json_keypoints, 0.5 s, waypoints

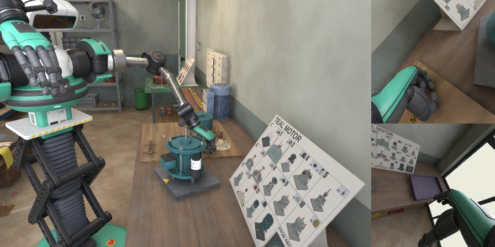R 461 -212 424, 0 0 -100, 100 0 0, 96, tips 15 -12 123, 21 106 124, 4 106 125, -13 107 122, -28 104 102. L 500 411 7, 0 -1 -100, -94 -33 1, 0, tips 18 -35 106, 19 -56 107, 6 -44 72, -10 -40 64, -21 -39 58. Base. Camera 1041 -469 539, -56 75 -35, 80 60 0
{"right": {"points": [461.4, -212.3, 544.0, 403.2, -212.2, 424.2, 519.2, -212.4, 423.9], "thumb": [15.0, -12.0, 123.1], "index": [21.1, 105.7, 124.2], "middle": [4.0, 106.3, 125.3], "ring": [-12.5, 106.7, 121.6], "little": [-28.1, 104.4, 102.2]}, "left": {"points": [500.1, 412.2, 127.0, 490.3, 407.3, 7.1, 509.3, 413.9, 6.9], "thumb": [17.6, -35.0, 105.5], "index": [19.0, -56.5, 106.6], "middle": [6.3, -43.7, 72.3], "ring": [-10.2, -40.0, 64.3], "little": [-21.4, -39.1, 57.8]}, "base": [0.0, 0.0, 0.000]}

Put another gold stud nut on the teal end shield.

{"right": {"points": [461.1, -212.5, 544.1, 403.1, -212.3, 424.1, 519.1, -212.4, 424.1]}, "left": {"points": [499.7, 412.0, 152.8, 489.5, 407.1, 32.9, 508.7, 413.8, 32.7], "thumb": [18.1, -39.5, 103.8], "index": [20.0, -51.6, 104.7], "middle": [6.3, -43.7, 66.6], "ring": [-10.0, -40.5, 58.8], "little": [-20.3, -40.2, 54.2]}, "base": [0.3, 0.1, 0.000]}
